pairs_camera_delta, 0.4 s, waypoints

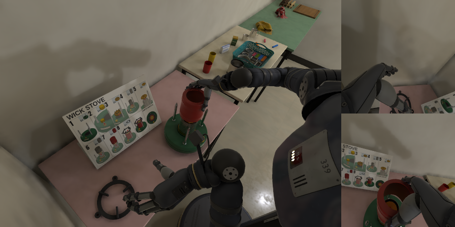R 112 -61 803, -39 71 59, -50 -70 51, 96, tips 16 -12 122, 21 115 119, 4 110 125, -13 104 122, -28 102 104. L -72 177 478, -70 4 71, 54 -62 57, 96, tips 15 12 123, 21 -106 124, 4 -106 125, -13 -107 122, -28 -104 102. Camera 1621, 10 -63 -77

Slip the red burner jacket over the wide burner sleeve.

R: position x=-1 y=+28 z=+30 grip=-3 thumb thumb_x=-2 thumb_y=+17 thumb_z=+2 index index_x=-1 index_y=-23 index_z=+7 middle middle_x=+0 middle_y=-22 middle_z=+1 ring ring_x=+0 ring_y=-4 ring_z=+1 little little_x=+0 little_y=+0 little_z=+0 | L: position x=+0 y=+0 z=+0
